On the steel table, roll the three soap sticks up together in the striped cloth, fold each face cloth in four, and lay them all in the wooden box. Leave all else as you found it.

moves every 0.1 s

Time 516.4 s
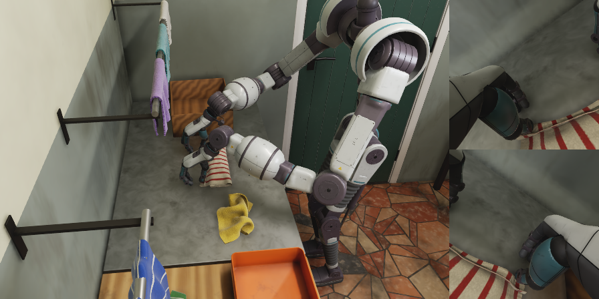C537 R468769610500600500401500490025t521535653i530580655m506581655e569721702 L470767558500600500600500510024t522464654i530420654m506420654e596733505

R489500499 L489500498
R490500499 L489500499
R490499499 L490499499
R489498499 L490498499
R490496499 L490497499
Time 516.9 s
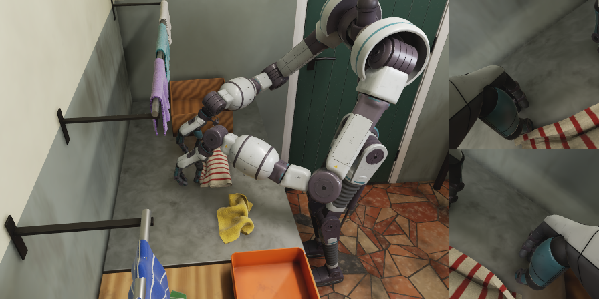C537 R462768610500600500401500490025t521535653i530580655m506581655e565720699 L464766557500600500600500510024t522464654i530420654m506420654e592732506

R491495499 L491496500
R493494499 L493495499
R495491499e493495500 L495491499
R497488500 L497488499
R498486500 L498487500
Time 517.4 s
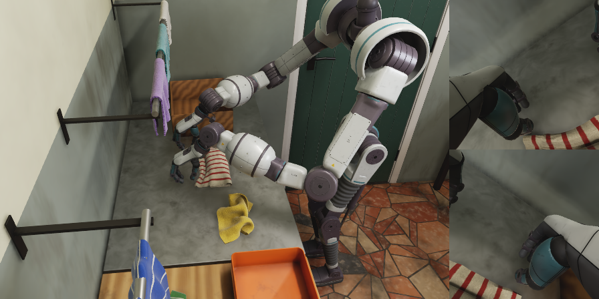C537 R459764609500600500401500490025t521535653i530580655m506581655e562718698 L461762557500600500599500510024t522464654i530420654m506420654e588731507

R499487500 L499487500
R499488500 L499488500
R499490500 L499491500
L499495500
R500498500
